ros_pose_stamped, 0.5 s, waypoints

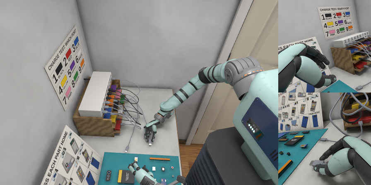R 355 -271 22, 19 84 -50, 97 -22 0, 4, tips 13 27 105, 13 50 106, 6 36 56. L 453 -66 208, 3 -72 -69, -78 42 -47, 26, tips 13 -20 104, 18 -58 105, 4 -58 105. Base. Camera 509 192 875, -14 -69 -71, -98 19 0
right_pose: {position: {x: 0.3550, y: -0.2712, z: 0.0217}, orientation: {x: -0.678, y: -0.540, z: -0.389, w: 0.310}}
right_gripper: {position: 0.0041}
right_thumb: {thumb_x: 0.0133, thumb_y: 0.0266, thumb_z: 0.1047}
right_index: {index_x: 0.0133, index_y: 0.0501, index_z: 0.1056}
right_middle: {middle_x: 0.0057, middle_y: 0.0364, middle_z: 0.0564}
left_pose: {position: {x: 0.4530, y: -0.0664, z: 0.2079}, orientation: {x: 0.400, y: -0.829, z: 0.358, w: 0.158}}
left_gripper: {position: 0.0256}
left_thumb: {thumb_x: 0.0129, thumb_y: -0.0202, thumb_z: 0.1042}
left_index: {index_x: 0.0176, index_y: -0.0585, index_z: 0.1052}
left_middle: {middle_x: 0.0036, middle_y: -0.0583, middle_z: 0.1047}
base: {forward: 0.0000, left: 0.0000, turn_left: 0.000}

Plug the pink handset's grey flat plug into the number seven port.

right_pose: {position: {x: 0.3334, y: -0.2913, z: 0.0792}, orientation: {x: -0.763, y: -0.428, z: -0.421, w: 0.239}}
right_gripper: {position: 0.0000}
right_thumb: {thumb_x: 0.0146, thumb_y: 0.0336, thumb_z: 0.1029}
right_index: {index_x: 0.0142, index_y: 0.0443, index_z: 0.1038}
right_middle: {middle_x: 0.0057, middle_y: 0.0367, middle_z: 0.0560}
left_pose: {position: {x: 0.4528, y: -0.0662, z: 0.2078}, orientation: {x: 0.400, y: -0.829, z: 0.358, w: 0.158}}
left_gripper: {position: 0.0261}
left_thumb: {thumb_x: 0.0131, thumb_y: -0.0198, thumb_z: 0.1042}
left_index: {index_x: 0.0176, index_y: -0.0587, index_z: 0.1053}
left_middle: {middle_x: 0.0036, middle_y: -0.0584, middle_z: 0.1048}
